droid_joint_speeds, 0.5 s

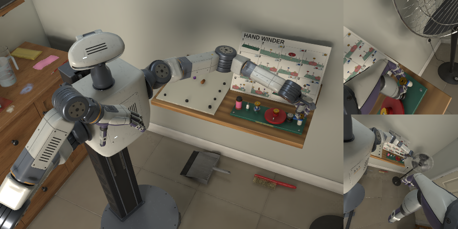R joints -67 130 126 118 -49 89 -172, 299 -118 458, -1 0 -100, 18 98 0, 96, tips 15 -12 123, 21 106 124, 4 106 125, -13 107 122, -28 104 102. L joints 45 74 -48 78 42 -82 86, 505 667 69, -1 1 -100, -15 -99 0, 18, tips 15 -28 124, 25 -62 126, 6 -62 125, -10 -40 63, -21 -39 57. Torso joints 694. Base. Camera 935 -439 1186, -55 46 -70, 70 71 -9

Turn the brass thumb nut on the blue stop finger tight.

[0.00, 0.00, 0.00, 0.00, 0.00, 0.00, 0.00, 0.00, 0.000, 0.000, 0.000, 0.000, 0.000, 0.000, 0.000, 0.000, 0.000, 0.000, 0.000, 0.000, 0.000, 0.000, 0.000, -0.28, 0.38, -0.02, -0.03, 1.04, 1.22, -1.93, 0.97, -0.001, -0.003, 0.000, 0.000, 0.004, 0.000, 0.000, 0.002, 0.000, 0.000, 0.000, -0.005, -0.001, -0.001, -0.003, 0.000, 0.000, 0.000, 0.000]
